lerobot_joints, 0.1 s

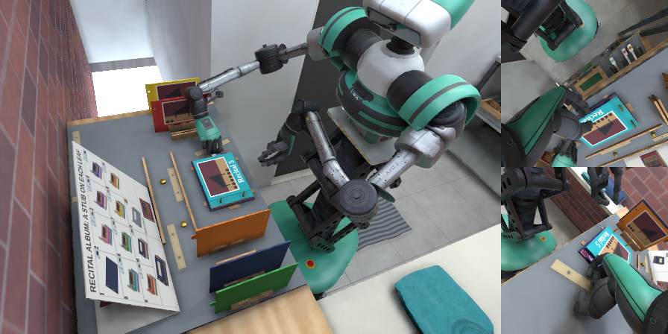R joints 49 39 -52 64 95 -84 -94, 483 -226 8, -1 0 -100, -27 96 0, 19, tips 17 23 107, 17 70 107, 6 43 75, -10 40 66, -22 39 60. L joints 57 19 -85 121 31 -101 -86, 368 -27 114, 89 0 -46, 46 5 89, 12, tips 15 -34 125, 23 -60 126, 6 -60 125, -10 -40 66, -21 -39 59. Torso joints 322. Base. Camera 748 591 868, -32 -59 -74, -92 37 11
{"right_j1.pos": 48.8, "right_j2.pos": 39.2, "right_j3.pos": -51.5, "right_j4.pos": 64.4, "right_j5.pos": 94.9, "right_j6.pos": -83.6, "right_j7.pos": -94.5, "right_grip.pos": 19, "right_thumb_x.pos": 17.3, "right_thumb_y.pos": 23.3, "right_thumb_z.pos": 106.5, "right_index_x.pos": 17.0, "right_index_y.pos": 70.3, "right_index_z.pos": 107.1, "right_middle_x.pos": 6.1, "right_middle_y.pos": 43.5, "right_middle_z.pos": 74.6, "right_ring_x.pos": -9.9, "right_ring_y.pos": 40.0, "right_ring_z.pos": 65.8, "right_little_x.pos": -21.5, "right_little_y.pos": 39.2, "right_little_z.pos": 59.5, "left_j1.pos": 57.0, "left_j2.pos": 19.2, "left_j3.pos": -84.7, "left_j4.pos": 120.7, "left_j5.pos": 30.7, "left_j6.pos": -100.7, "left_j7.pos": -86.3, "left_grip.pos": 12, "left_thumb_x.pos": 15.0, "left_thumb_y.pos": -33.6, "left_thumb_z.pos": 124.6, "left_index_x.pos": 23.2, "left_index_y.pos": -60.1, "left_index_z.pos": 125.7, "left_middle_x.pos": 6.4, "left_middle_y.pos": -60.5, "left_middle_z.pos": 125.2, "left_ring_x.pos": -9.7, "left_ring_y.pos": -39.9, "left_ring_z.pos": 65.8, "left_little_x.pos": -21.4, "left_little_y.pos": -39.4, "left_little_z.pos": 59.2, "t1.pos": 322.0, "forward.pos": 0.0, "left.pos": 0.0, "turn_left.pos": 0.0}

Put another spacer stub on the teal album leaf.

{"right_j1.pos": 48.7, "right_j2.pos": 39.0, "right_j3.pos": -51.6, "right_j4.pos": 64.1, "right_j5.pos": 94.8, "right_j6.pos": -83.4, "right_j7.pos": -94.7, "right_grip.pos": 19, "right_thumb_x.pos": 16.3, "right_thumb_y.pos": 23.1, "right_thumb_z.pos": 106.5, "right_index_x.pos": 16.8, "right_index_y.pos": 70.6, "right_index_z.pos": 107.2, "right_middle_x.pos": 6.1, "right_middle_y.pos": 43.5, "right_middle_z.pos": 74.9, "right_ring_x.pos": -9.9, "right_ring_y.pos": 40.0, "right_ring_z.pos": 65.7, "right_little_x.pos": -20.8, "right_little_y.pos": 39.0, "right_little_z.pos": 58.9, "left_j1.pos": 57.0, "left_j2.pos": 19.2, "left_j3.pos": -84.7, "left_j4.pos": 120.6, "left_j5.pos": 30.8, "left_j6.pos": -100.7, "left_j7.pos": -86.4, "left_grip.pos": 12, "left_thumb_x.pos": 15.2, "left_thumb_y.pos": -33.6, "left_thumb_z.pos": 124.6, "left_index_x.pos": 23.3, "left_index_y.pos": -60.1, "left_index_z.pos": 125.7, "left_middle_x.pos": 6.2, "left_middle_y.pos": -59.7, "left_middle_z.pos": 125.3, "left_ring_x.pos": -9.7, "left_ring_y.pos": -39.8, "left_ring_z.pos": 65.8, "left_little_x.pos": -21.2, "left_little_y.pos": -39.3, "left_little_z.pos": 58.4, "t1.pos": 321.9, "forward.pos": 0.0, "left.pos": 0.1, "turn_left.pos": 0.0}
